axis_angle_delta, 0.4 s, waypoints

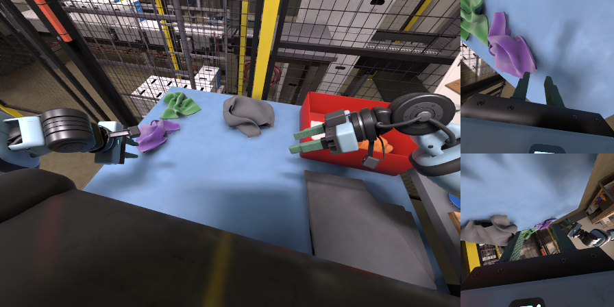R 483 -89 185, 2 77 -64, -95 23 23, 60. L 403 411 88, 43 11 -90, -86 -25 -44, 31. Base. Head 14 54. Camera 184 18 501, 56 14 -81, 25 -97 0

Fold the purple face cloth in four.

right position: 0.0 0.0 0.0
left position: 0.7 0.2 -2.7; rotation: 0.28 -0.96 0.10 13.3; gripper: 2.8
base: 0.0 0.0 0.0
